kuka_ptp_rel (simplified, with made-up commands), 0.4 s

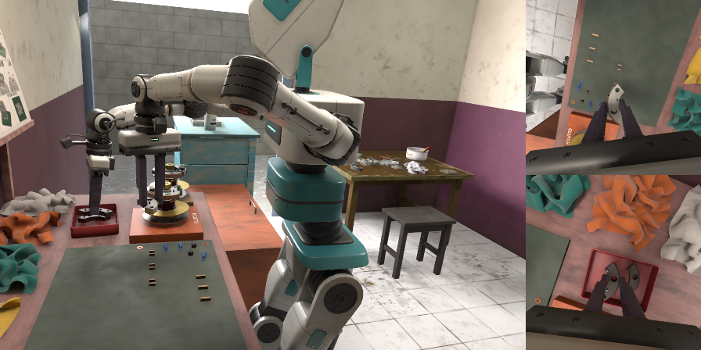R joints 95 0 -116 37 -68 73 16, 647 -71 912, 11 3 -99, 29 -96 0, 28. L joints 120 35 -114 98 -67 82 -7, 465 168 1028, 0 0 -100, 89 46 0, 28. Torso joints 372. Base. Camera 390 1071 1368, -20 -94 -29, -98 19 7

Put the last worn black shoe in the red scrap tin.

R: PTP_REL {A1 -3.54, A2 -1.00, A3 -0.74, A4 -1.60, A5 -1.37, A6 -3.61, A7 0.18}
R: GRIP(0.0)
L: GRIP(0.0)
